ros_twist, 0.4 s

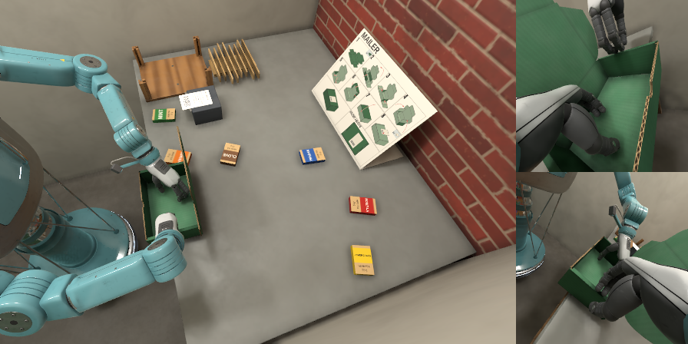R 581 -167 866, 1 2 -100, -18 98 2, 22, tips 15 27 124, 21 63 123, 4 64 123. L 553 0 798, -5 -16 -99, -87 49 -3, 56, tips 15 -12 124, 21 -82 125, 4 -84 125. Base. Camera 757 -407 1617, 10 49 -87, 99 -11 5

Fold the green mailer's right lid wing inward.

right_twist: {linear: {x: 0.000, y: 0.000, z: 0.000}, angular: {x: 0.00, y: 0.00, z: 0.00}}
right_gripper: {position: 0.031}
right_thumb: {thumb_x: 0.000, thumb_y: 0.000, thumb_z: 0.000}
right_index: {index_x: 0.001, index_y: 0.012, index_z: 0.003}
right_middle: {middle_x: 0.001, middle_y: 0.006, middle_z: 0.004}
left_twist: {linear: {x: 0.000, y: 0.000, z: 0.000}, angular: {x: 0.00, y: 0.00, z: 0.00}}
left_gripper: {position: 0.056}
left_thumb: {thumb_x: 0.000, thumb_y: 0.000, thumb_z: 0.000}
left_index: {index_x: 0.000, index_y: 0.000, index_z: 0.000}
left_middle: {middle_x: -0.003, middle_y: 0.003, middle_z: 0.000}
cmd_vel: {linear: {x: 0.000, y: 0.000}, angular: {z: 0.000}}
